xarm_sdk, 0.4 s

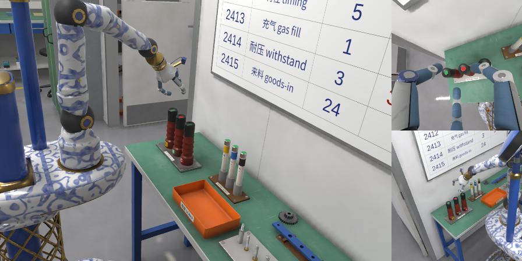R 502 142 358, 62 20 -76, -51 -63 -58, 61, tips 0 -39 146, 33 19 146, -33 19 146. Base. Camera -131 -1100 835, 46 77 -43, 87 -48 8
arm.set_servo_cartesian([502.5, 142.2, 358.0, -142.3, -16.9, -51.9])
arm.set_gripper_position(368)
arm.move_thumb(0.0, -39.2, 146.4)
arm.move_index(33.3, 19.4, 146.3)
arm.move_middle(-33.3, 19.3, 146.3)
base.move(0.0, 0.0, 0.0)

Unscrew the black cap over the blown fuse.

arm.set_servo_cartesian([515.7, 149.3, 328.8, -155.6, -9.3, -53.3])
arm.set_gripper_position(372)
arm.move_thumb(0.0, -39.9, 146.7)
arm.move_index(33.8, 19.8, 146.6)
arm.move_middle(-33.8, 19.8, 146.6)
base.move(0.2, -0.1, 0.0)
